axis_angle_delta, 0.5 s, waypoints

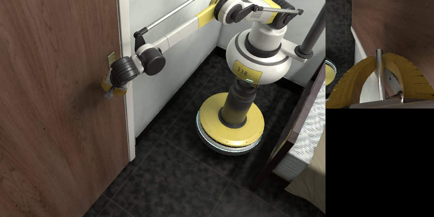R 715 -396 958, -17 -45 -88, 39 -85 36, 14. Camera 1288 186 1926, -51 -30 -80, -56 83 5

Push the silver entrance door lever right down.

position: 1.0 3.2 1.1; rotation: 0.00 -0.97 -0.26 13.3; gripper: 0.1
